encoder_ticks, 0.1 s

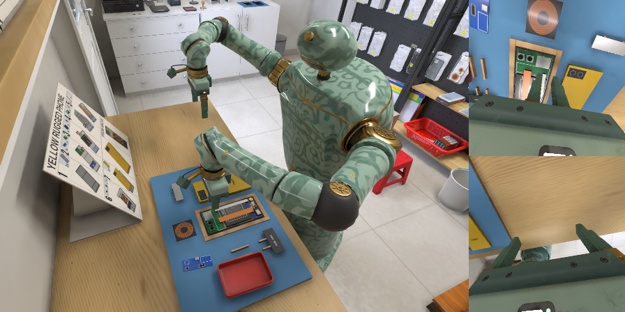R joints 140 51 -105 113 -103 113 -157, 467 -228 149, 0 0 -100, 0 -100 0, 110. L joints 118 33 -97 98 134 -107 98, 543 140 61, 1 -1 -100, 0 -100 1, 19. Torso joints 189. Base. Camera 686 598 667, -30 -68 -67, -92 38 3
3638,2624,855,3339,875,3338,265,110,3389,2423,950,3162,3567,832,3164,19,189,0,0,2048

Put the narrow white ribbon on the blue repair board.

3639,2624,854,3339,875,3338,265,110,3382,2431,946,3172,3562,835,3164,19,189,0,0,2048
